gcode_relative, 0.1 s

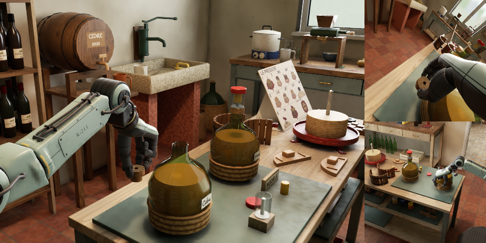R 514 74 132, 0 0 -100, 98 18 1, 38, tips 20 28 148, 30 85 150, 8 85 150, -14 52 67. Base. Camera -142 -543 559, 77 55 -31, 58 -81 1

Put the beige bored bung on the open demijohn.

G91 G1 X0.1 Y0.0 Z2.8 A0.0 B0.0 C0.0 S22.6
